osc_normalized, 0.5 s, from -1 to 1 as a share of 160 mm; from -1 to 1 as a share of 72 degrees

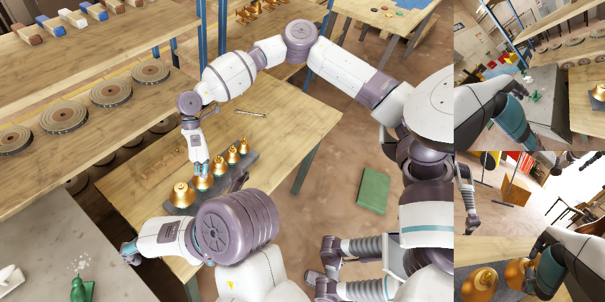R 716 6 160, 0 1 -100, -49 87 1, 12, tips 24 35 133, 26 80 135, 8 54 87. L 594 397 437, 0 -1 -100, -97 -24 0, 119, tips 21 14 152, 30 -130 154, 6 -130 154. Base. Camera 445 544 992, 20 -61 -77, -94 -34 3

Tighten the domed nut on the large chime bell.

[-0.010, -0.004, -0.002, 0.000, 0.001, 0.794, 0.81, 0.000, 0.010, 0.006, 0.000, 0.000, 0.000, 0.000, 0.006, 0.016, 0.000, 0.000, 0.000, 0.000, 0.000, 0.000, -1.00, 0.000, 0.000, 0.000, 0.000, 0.000, 0.000, 0.000, 0.000, 0.000, 0.000, 0.000, 0.000]
